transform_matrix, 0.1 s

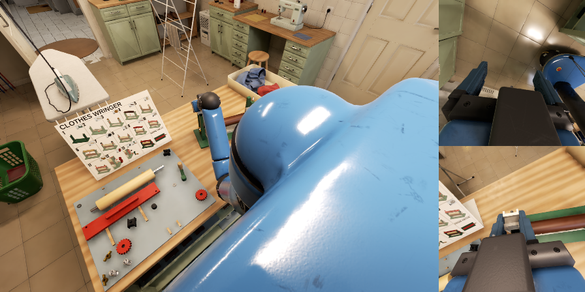R 561 -591 1063, 64 -43 -64, -56 -83 0, 29. L 322 669 842, 0 0 -100, 0 -100 0, 94. Base. Head -55 51. Camera 74 -63 1627, 36 -52 -77, -82 -57 0
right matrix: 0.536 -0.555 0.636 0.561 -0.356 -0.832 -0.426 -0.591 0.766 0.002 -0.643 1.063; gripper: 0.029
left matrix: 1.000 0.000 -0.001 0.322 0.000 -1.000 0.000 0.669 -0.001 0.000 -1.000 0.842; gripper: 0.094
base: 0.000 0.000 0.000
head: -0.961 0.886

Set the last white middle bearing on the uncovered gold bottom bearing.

right matrix: 0.536 -0.555 0.636 0.561 -0.355 -0.832 -0.426 -0.592 0.766 0.002 -0.643 1.056; gripper: 0.020
left matrix: 1.000 0.000 0.000 0.321 0.000 -1.000 0.000 0.669 0.000 0.000 -1.000 0.842
